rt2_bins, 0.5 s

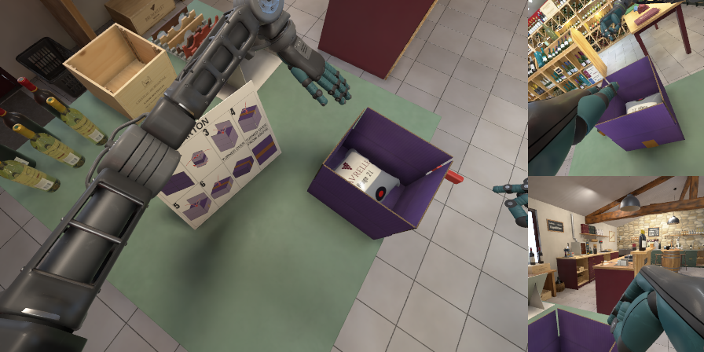R 420 -441 364, 51 50 -70, 86 -35 37, 0, tips 21 44 80, 17 48 124, 6 44 75, -10 41 66. L 621 -31 341, -1 -6 -100, 18 98 -6, 30, tips 57 -104 74, 27 -144 97, 4 -153 102, -18 -145 97. Base. Head 8 69. Camera 215 8 811, 36 5 -93, 14 -99 0

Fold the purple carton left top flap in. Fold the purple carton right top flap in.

0 127 128 89 128 128 128 255 128 128 128 128 128 128 128 128 128 128 128 128 128 128 88 128 128 128 175 126 128 129 128 128 128 128 128 128 128 128 128 128 128 128 128 128
